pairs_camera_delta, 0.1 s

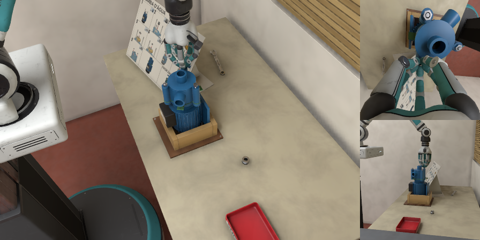R 11 -188 1024, 7 67 74, -91 -26 32, 8, tips 0 -12 147, 11 -4 147, 7 10 147, -7 10 147, -11 -4 147. Base. Camera 973, -8 -62 -78

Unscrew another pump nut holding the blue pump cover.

position x=+0 y=+1 z=+0 rotation rx=+0.2 ry=+1.9 rz=+2.1 grip=-2 thumb thumb_x=+0 thumb_y=+1 thumb_z=+0 index index_x=-2 index_y=+0 index_z=-1 middle middle_x=+0 middle_y=-1 middle_z=+0 ring ring_x=+0 ring_y=-1 ring_z=-1 little little_x=+1 little_y=+0 little_z=-1 | base forward=+0 left=+0 turn_left=+0.0
